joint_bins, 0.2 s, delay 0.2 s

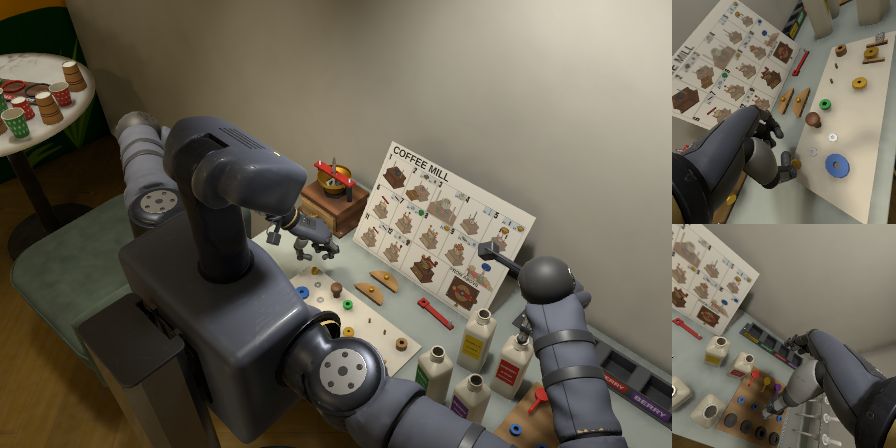R joints 105 85 -87 131 -104 77 -133, 441 -329 1140, 0 0 -100, 100 0 0, 96, tips 15 -12 123, 21 106 124, 4 106 125, -13 107 122, -28 104 102. L joints 86 70 -122 123 44 -26 34, 421 217 884, 2 -3 -100, -72 69 -3, 12, tips 17 -28 106, 17 -66 107, 6 -43 74, -10 -40 66, -21 -39 59. Torso joints 749. Base. Camera -221 -497 1939, 51 51 -70, 70 -71 -1

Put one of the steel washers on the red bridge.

128 128 128 128 128 128 128 255 128 128 128 128 128 128 128 128 128 128 128 128 128 128 128 118 125 132 124 117 130 134 34 128 128 128 128 128 128 128 128 128 128 128 128 128 128 128 128 128 128 128
